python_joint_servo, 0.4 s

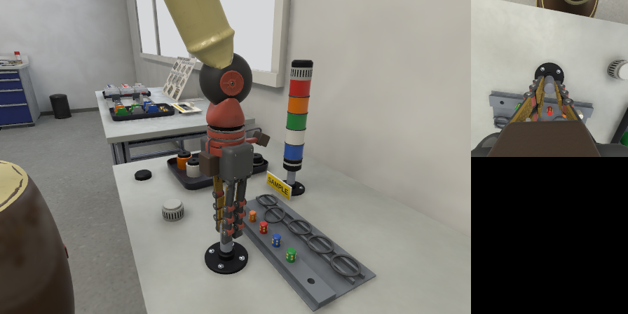R joints 35 14 38 103 1 24 155, 414 -265 78, 0 1 -100, 20 98 1, 23. Torso joints 208. Camera 93 -549 405, 71 58 -39, 63 -77 1
arm.servo_j([0.611, 0.246, 0.671, 1.806, 0.020, 0.418, 2.714])
arm.gripper.move(0.023)
torso.move(0.208)

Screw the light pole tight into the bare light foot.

arm.servo_j([0.608, 0.248, 0.670, 1.804, 0.001, 0.424, 2.727])
arm.gripper.move(0.035)
